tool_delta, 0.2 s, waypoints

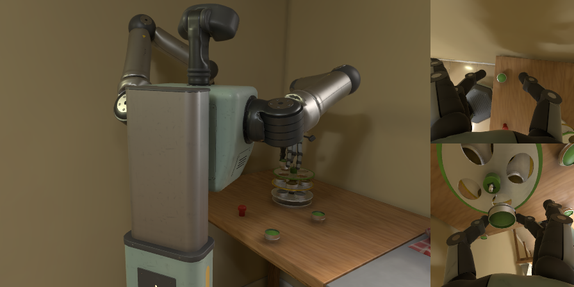R 298 390 1431, -25 97 -5, 21 0 -98, 44, tips 0 -32 145, 23 78 145, 0 30 146, -23 79 145. L -109 283 1523, -29 87 40, 81 0 59, 59, tips 0 40 145, 23 -101 131, 0 -38 147, -23 -102 129. Base. Camera 582, 0 22 98, 100 -1 0

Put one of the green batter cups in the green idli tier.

R502501508500500500486t500511498i500500500m500483496r500500500 L500500500500500500501t500500501i500497497m500500500r500500500
